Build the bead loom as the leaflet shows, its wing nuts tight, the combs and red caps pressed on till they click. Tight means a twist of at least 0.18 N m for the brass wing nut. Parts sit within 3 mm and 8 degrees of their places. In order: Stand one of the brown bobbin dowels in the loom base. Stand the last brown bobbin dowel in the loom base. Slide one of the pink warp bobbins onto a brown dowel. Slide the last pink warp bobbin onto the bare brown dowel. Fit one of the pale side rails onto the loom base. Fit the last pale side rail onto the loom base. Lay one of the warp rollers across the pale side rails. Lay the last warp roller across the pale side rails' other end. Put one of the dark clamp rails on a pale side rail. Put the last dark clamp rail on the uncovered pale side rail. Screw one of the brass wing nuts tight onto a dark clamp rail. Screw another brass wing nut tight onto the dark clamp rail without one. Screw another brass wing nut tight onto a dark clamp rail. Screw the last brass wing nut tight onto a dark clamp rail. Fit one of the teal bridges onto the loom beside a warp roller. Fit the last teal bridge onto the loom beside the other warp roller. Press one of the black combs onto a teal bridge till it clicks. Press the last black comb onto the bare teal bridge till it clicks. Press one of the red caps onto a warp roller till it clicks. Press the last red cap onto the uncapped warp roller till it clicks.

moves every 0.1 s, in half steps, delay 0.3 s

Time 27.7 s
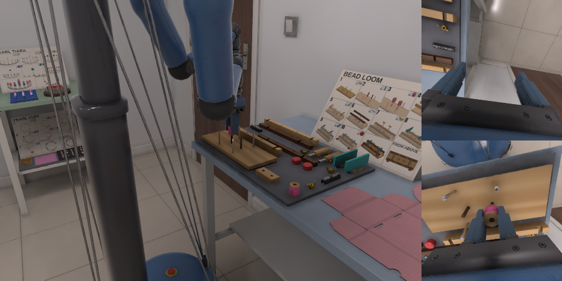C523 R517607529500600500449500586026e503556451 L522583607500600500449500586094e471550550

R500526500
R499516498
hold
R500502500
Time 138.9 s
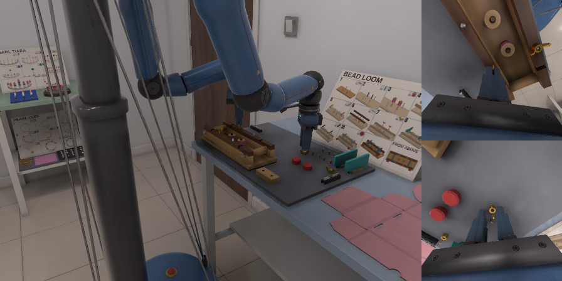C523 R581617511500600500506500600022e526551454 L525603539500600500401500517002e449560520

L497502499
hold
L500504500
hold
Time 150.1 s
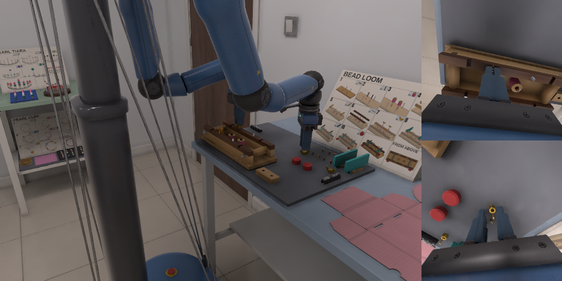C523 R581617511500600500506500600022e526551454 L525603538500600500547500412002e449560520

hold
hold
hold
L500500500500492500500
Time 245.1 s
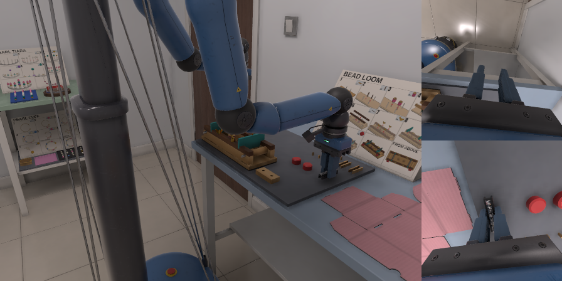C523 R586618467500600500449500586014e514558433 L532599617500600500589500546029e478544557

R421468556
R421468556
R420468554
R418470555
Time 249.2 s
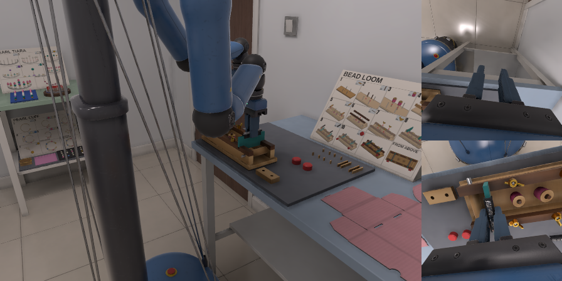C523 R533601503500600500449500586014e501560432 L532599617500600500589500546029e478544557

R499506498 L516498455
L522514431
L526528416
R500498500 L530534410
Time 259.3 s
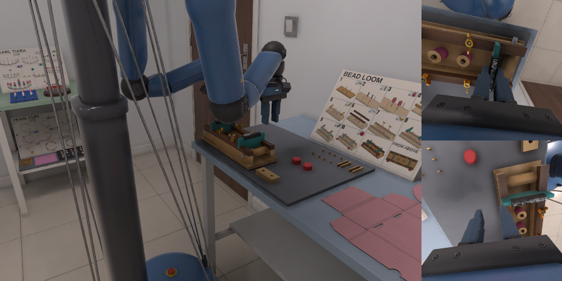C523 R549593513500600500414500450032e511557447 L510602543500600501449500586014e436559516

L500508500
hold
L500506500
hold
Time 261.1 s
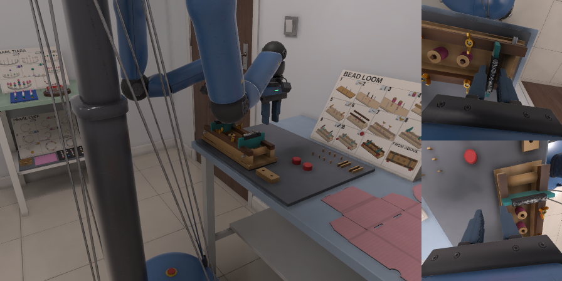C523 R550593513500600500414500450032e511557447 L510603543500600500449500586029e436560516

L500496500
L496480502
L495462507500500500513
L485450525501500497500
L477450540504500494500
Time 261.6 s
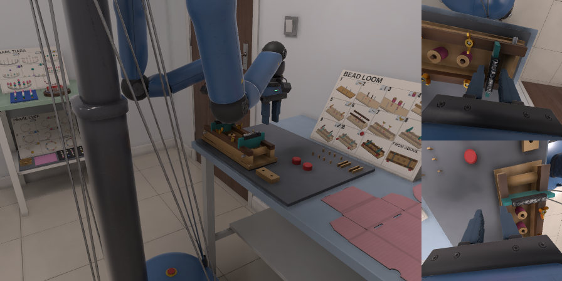C523 R550593513500600500414500450032e511557447 L509601543500600500449500586029e436560516

L477470535502500495500
L485492525
L493502512
L497502504
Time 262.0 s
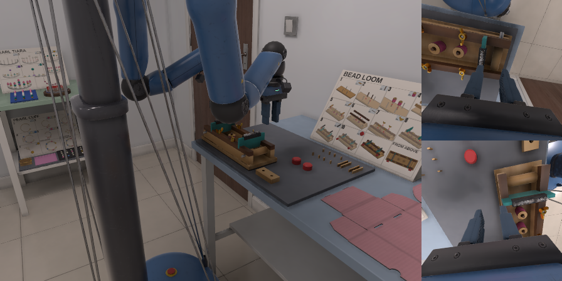C523 R550593513500600500414500450032e511557447 L506592549503600502449500586040e436560515

hold
hold
hold
hold
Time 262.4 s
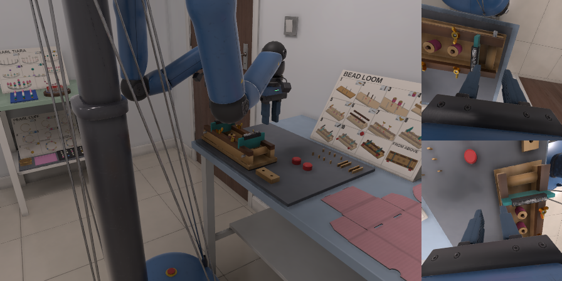C523 R550593513500600500414500450032e511557447 L504592551504600501449501586042e436560515

B498501500
B493506500
B485512500
B477517500
B471521500
B466526500
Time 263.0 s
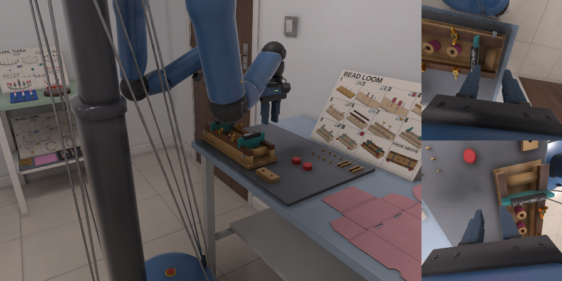C523 R548594514499600500414499450032e507557448 L503592552503600501449500586042e432560515

B462528500
B461529500
B461530500
B462529500
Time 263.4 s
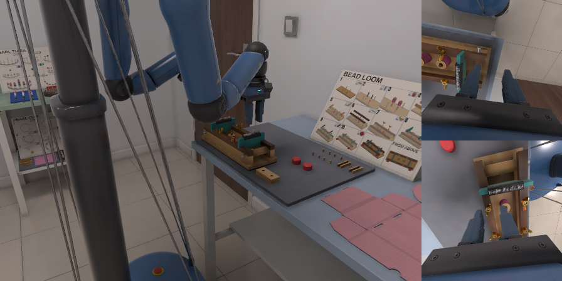C523 R530593516500600500414500450032e489557450 L485592553504600501449501586042e413560517

B464526500
B469523500
B475519500
B481514500
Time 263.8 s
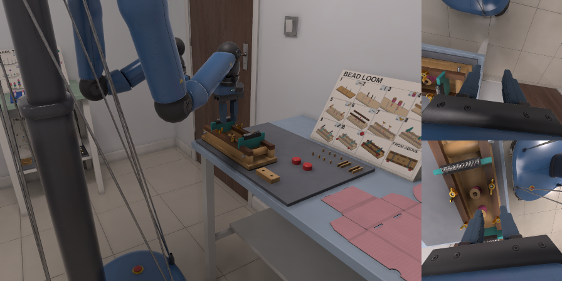C523 R511593518500600500414500450032e472557451 L466592556504600501449501586042e397560519

B489509500
hold
hold
hold
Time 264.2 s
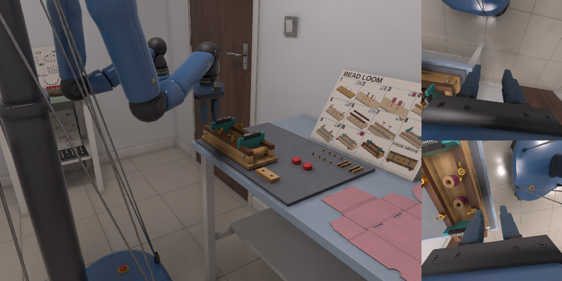C523 R496593519500600500414500450032e458557453 L451592557504600501449501586042e383560520

R502500499
L497498499
hold
hold
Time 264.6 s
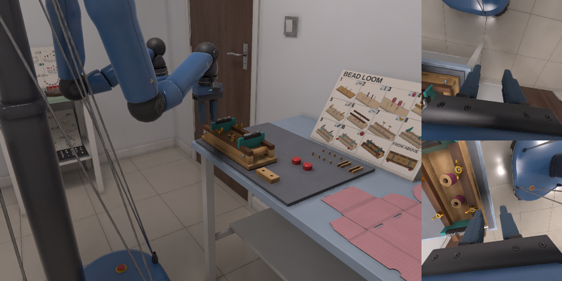C523 R496593519500600500414500450032e457557453 L451592557503600501449501586042e382560521

hold
hold
R509486496501500497500
R522474490501498493510
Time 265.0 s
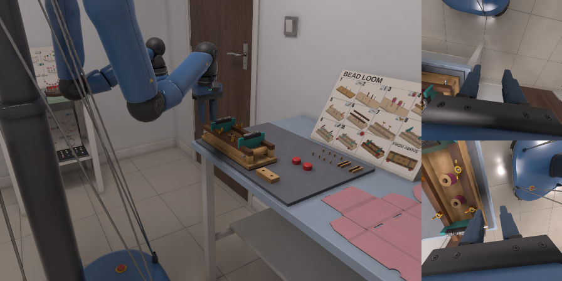C523 R495593519500600500414500450032e457557453 L450592557504600501449501586042e382560521

R549480476495494489500
R576492463486492485500
R591502458480490485500
R596510456477488489500
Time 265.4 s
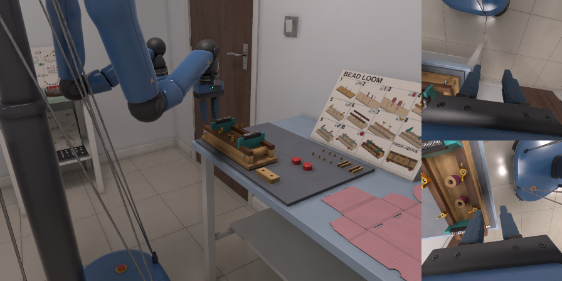C523 R499590518503600500414503449032e458556453 L450592557504600501449501586042e382560521

R600514454479488488500
R599516452480488485500
R595516454481488483500
R596514456482488482500
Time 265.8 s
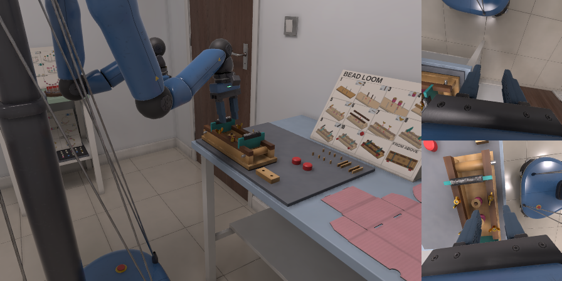C523 R517590510512599488418503442042e463555456 L450592557504600501449501586042e382560521

R598514455482488482500
R598516455481488483500
R598516455481488485500
R597516457483488484500
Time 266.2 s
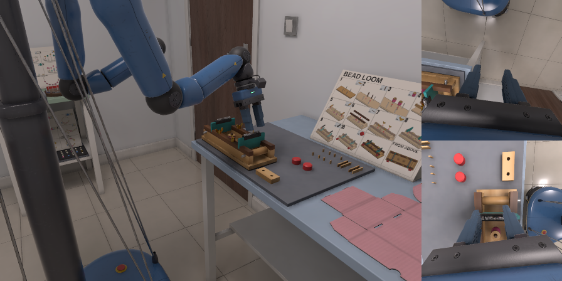C523 R541594498526593474425503434042e471552458 L450592557504600501449501586042e382560521

R595524458483488484500
R589534459483490484500
R575552466486490485500
R559564476490492489500
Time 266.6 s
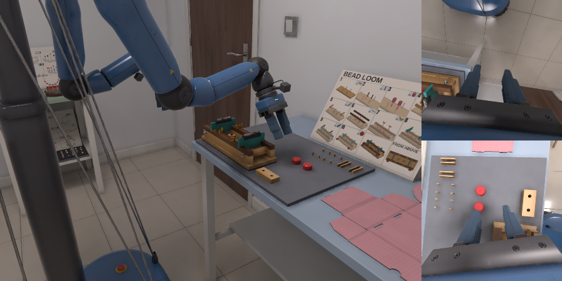C523 R560598490537586466431502428042e477550459 L450592557504600501449501586042e382560521

R533558486495494494500
R513544494
R502526499499500498500
hold
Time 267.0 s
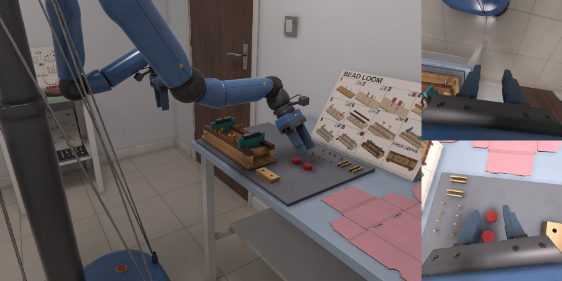C523 R578610482548578459436500423042e486544461 L450592557504600501449501586042e382560521

hold
hold
R501512502
R503524501
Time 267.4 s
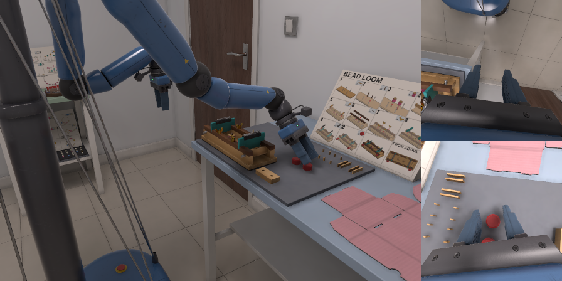C523 R579615481549577459436500423042e488543462 L450592557504600501449501586042e382560521

R503526501500498500500
R501524502
hold
R498502501
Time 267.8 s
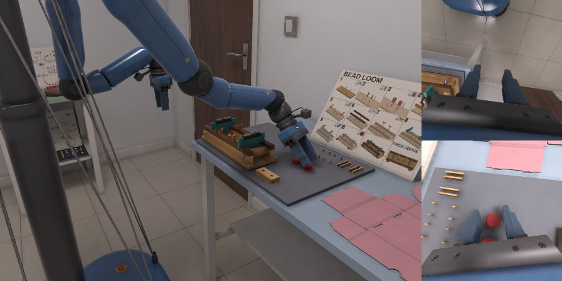C523 R579617482549577459436500423042e489542463 L450592557504600501449501586042e382560521

hold
R499500498502500499460
R500500500502500499460
R500500500500500500460
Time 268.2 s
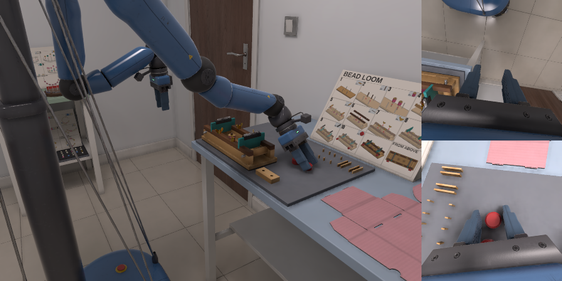C523 R579620482550577459437500423042e491540465 L450592557504600501449501586042e382560521

hold
R500500500500500500465
hold
hold
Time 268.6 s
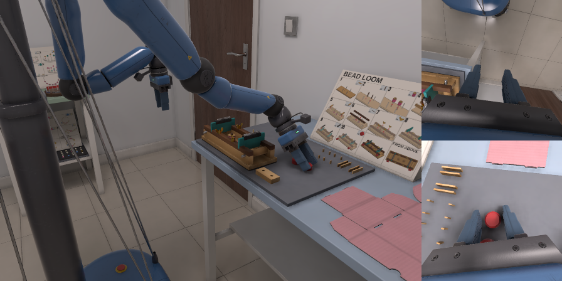C523 R579620482550577460437500423030e491541464 L450592557504600501449501586042e382560521

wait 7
R497484499502502499500 L500500500503546501500
R495468498508502498500 L502498499503586501500
R480466492514504498500 L509488496504564498500
R463474483521506497500 L521478492504530494460
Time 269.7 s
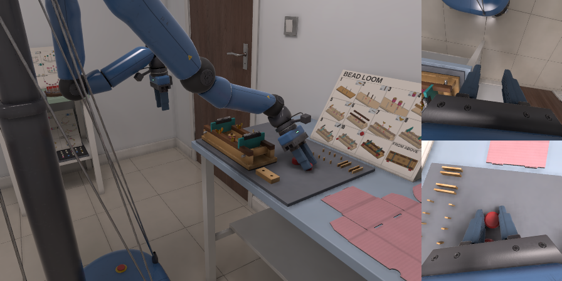C523 R579620482550577460437500423029e491541464 L450592557504600501449501586042e382560521

R445484473527506496500 L545482483504522494460
R432490470532508493500 L567492474503528496460
R430496470534508492500 L582502472503532501462
R429500468533508495500 L588506471502534504500
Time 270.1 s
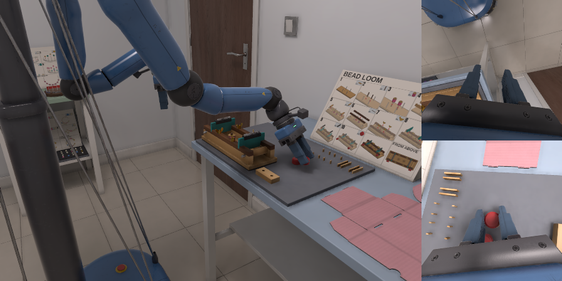C523 R575614480550580467435510425029e480549456 L453590557506600502492498600042e383560521

R427500469533508495500 L589510468498536505500
R427500469535508494500 L589510468496536506500
R428498470535508494500 L587510469498536505500
R428496475533508495500 L587510469500536504500
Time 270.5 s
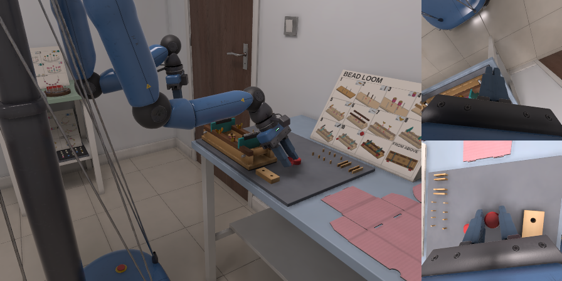C523 R557613473553584487431533435029e455559438 L472590550506600502519497598000e400559528

R430496483533510495500 L587510469499536503500
R432496493535510494500 L589510468500536500500
R436494505534508492500 L590510470500536500500
R436490515532506493500 L588510471500536500500
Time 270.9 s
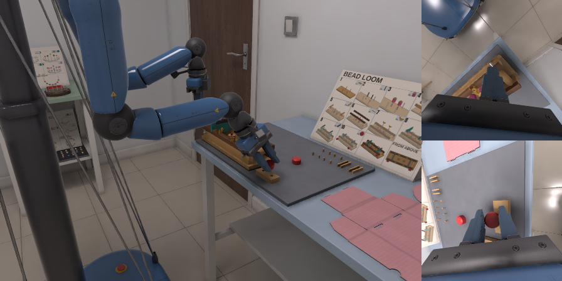C523 R543612467555583503430549449029e439560429 L490592543501600501543499590000e413557529

R437490526529506495500 L588514471499536498500
R441488535526508494500 L587518469499536498500
R443488543529508495500 L585528470500534500500
R447488546529506495500 L578536473500530500500
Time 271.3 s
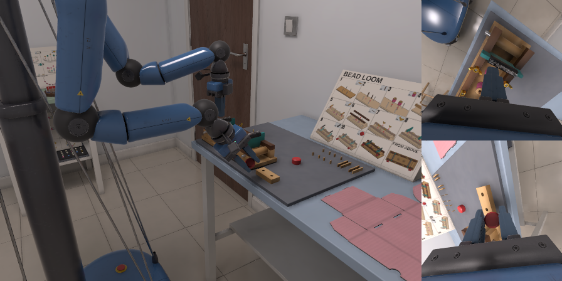C523 R528610468560577520429563468029e421556421 L510595536500600500566500575000e431550529

R460490537527504496500 L552540484500520500500
R473494526527508500500 L525536492499510498500
R485498514541532516500 L508522498
R494498505560556531500 L501506502501502497500
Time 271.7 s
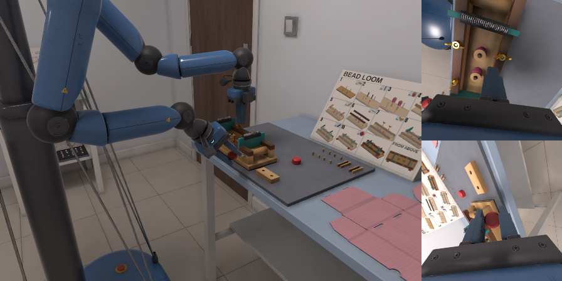C523 R516608477565569532431571486029e416552410 L528601530499600500583501555000e449538527

R499498503570568539500
R500500500573570540500
R502500499571570541500
R502502499566566539500
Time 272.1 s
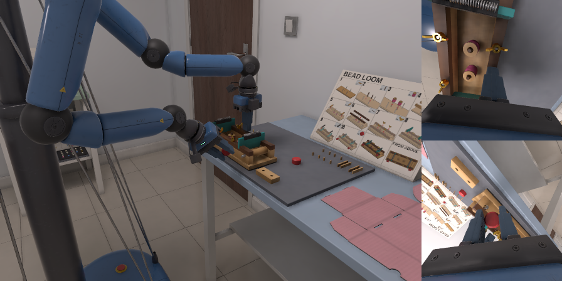C523 R512607480566565538425556535029e415551406 L531606529500600500586500551000e452535526

R507508505543540524500
R514518511519514507500
R522528514
R528534516
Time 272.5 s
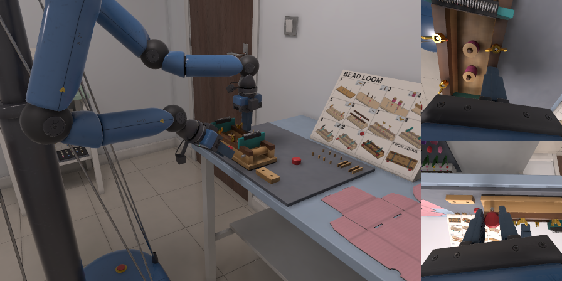C523 R512607480566565538444509582029e415551406 L531606529500600500586500551000e452535526

R524530513
R515522508
R506510504
hold
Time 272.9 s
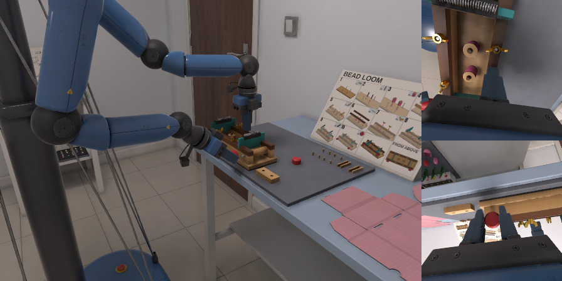C523 R517613483566564539449500586029e419554411 L531606529500600500586500551000e452535526

hold
hold
hold
R505500506 L501512502
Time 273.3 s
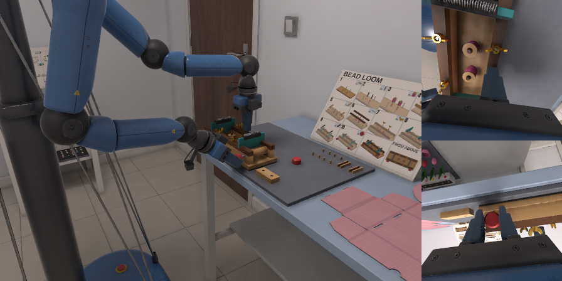C523 R519616484566564539449501586029e421555413 L531606529500600500586500551000e452535526

R511498508 L501522502
R512498507 L501526502
R510500506 L499528503
R512502507 L499530503
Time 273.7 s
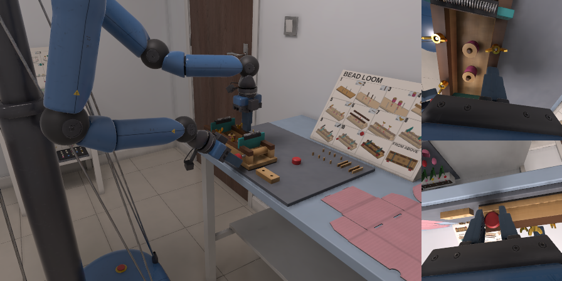C523 R520616485566564539449501586029e422555414 L531607529500600500586500551000e453534527

R515504508 L498532501499498503500
hold
hold
hold
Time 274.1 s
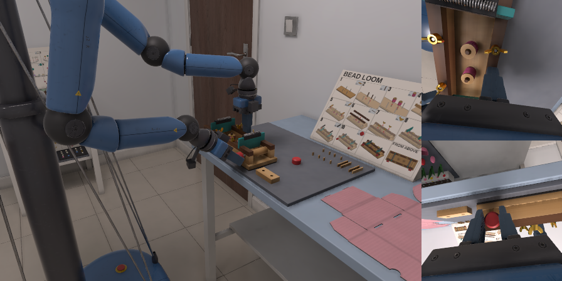C523 R521615486567564539449501586029e424556415 L532608529501600500586499551000e454533527

hold
R512502507
R519506511
R520508510
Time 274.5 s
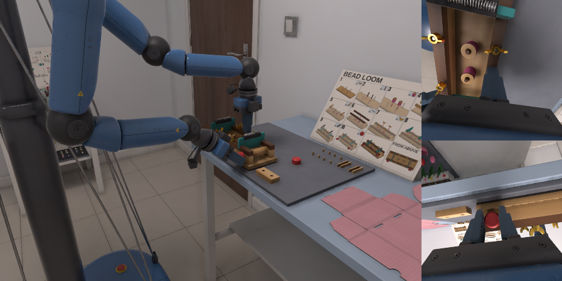C523 R522616486567564539449501586029e424556415 L532608529500600500586500551000e454533527

R520506510
R521508512 L498532501
R520506510
R512504506
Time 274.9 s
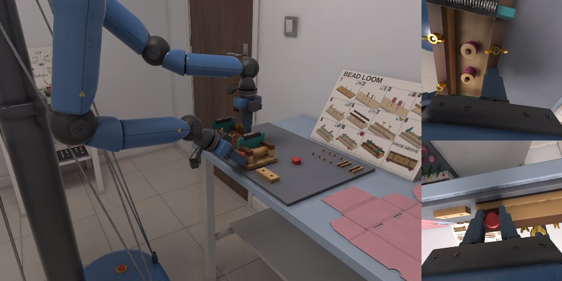C523 R523616487567564539449501586029e425556416 L532608529501600500586499551000e455533527

R505500502
hold
R504500503
hold
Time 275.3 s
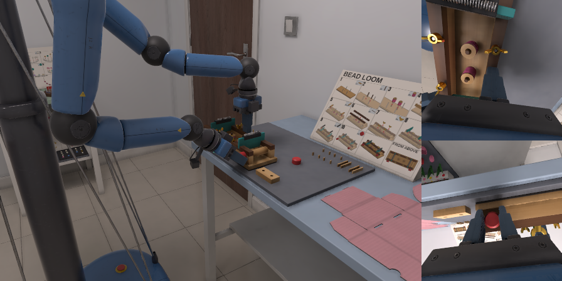C523 R523616487566564539449501586029e425556416 L532608529500600500586500551000e454533527

hold
R500500500
R496500497
R496500497
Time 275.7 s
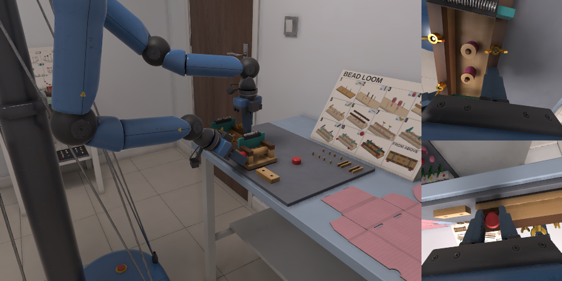C523 R523616487566564539449501586029e425556416 L532608529500600500586500551000e454533527

hold
hold
R498500501500500500513
R500500500
hold
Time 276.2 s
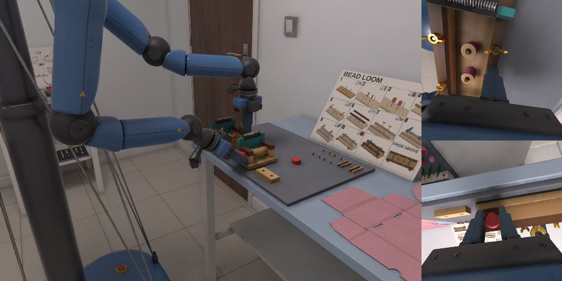C523 R523616487567564539449501586029e425556416 L532608529500600500586500551000e454533527

R500500500501500502500
R500502500504504505500
R499502498510510506500
R498498496516516510500
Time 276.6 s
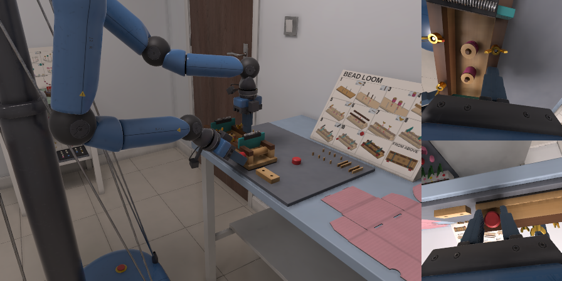C523 R523615487567564539449501586040e424556416 L532608529500600500586500551000e454533527

R496496495522520514500
R493496495525522515500
R494494496525524515500
R496494495523524516500
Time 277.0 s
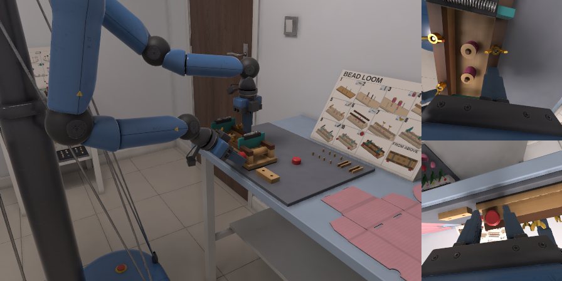C523 R521614486567564539456492589042e423556415 L532608529500600500586500551000e454533527

R496494495523524516500
R494494496525524515500
R494494496524522513500
R495494494523522516500
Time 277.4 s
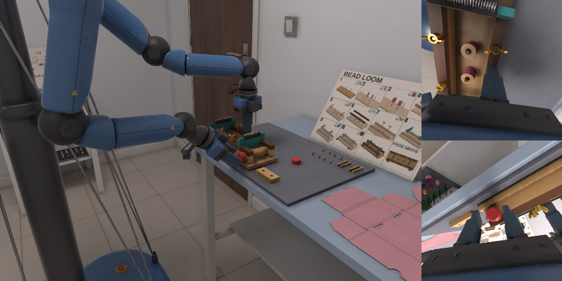C523 R519612485567564539474471592042e421555412 L532608529500600500586500551000e454533527

R495496494523524516500
R496494495525524515500
R494494496525522515500
R493496495523522516500
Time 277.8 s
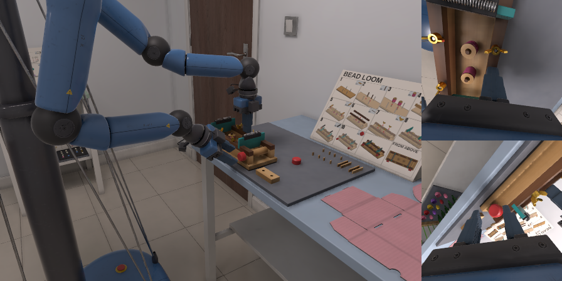C523 R516610483567564539495452588042e419553410 L532608529500600500586500551000e454533527

R494496496523522516500
R496494495522522514500
R496494495522522514500
R499496498516518510500
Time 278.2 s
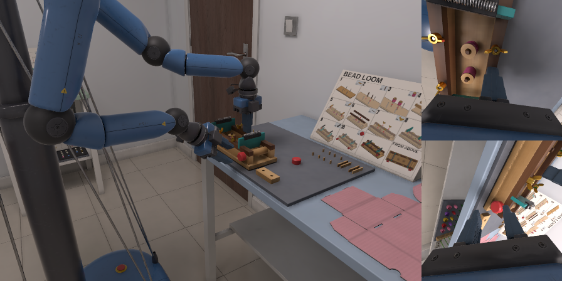C523 R513608481566564539518435574042e416552407 L532608529500600500586500551000e454533527

R502500499514516511500
R503502501535534523500
R505502502559558536500
R505502502568568540500
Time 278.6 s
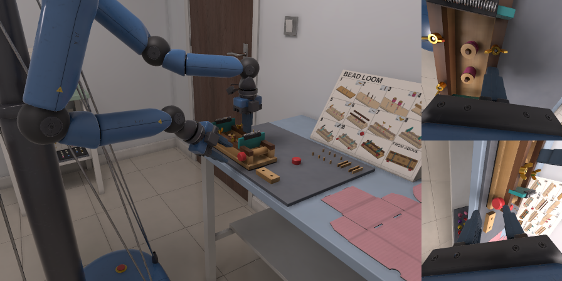C523 R511606480567564538535428560042e415551405 L532608529500600500586500551000e454533527

R505502502571570541500
R505504502571570541500
R507504501566564539500
R510498497529534524500
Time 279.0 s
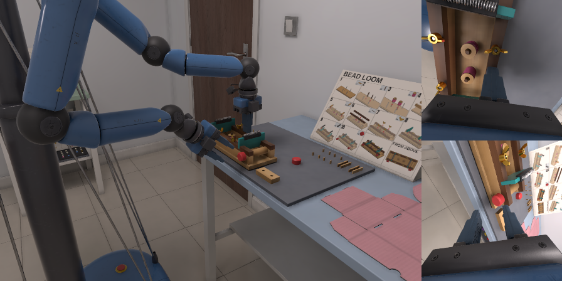C523 R511606480567564538568427503042e415551405 L532608529500600500586500551000e454533527

R514492491492502506500
R516492488478488500500
R518494487476486501500
R518492487476486501500
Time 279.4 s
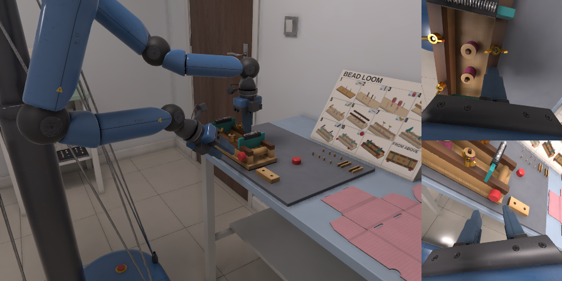C523 R511606479566566537574450455042e415551406 L532608529500600500586500551000e454533527

R516492488478486500500
R516492488482486504500
R516492488485484510500
R516492488486484511500
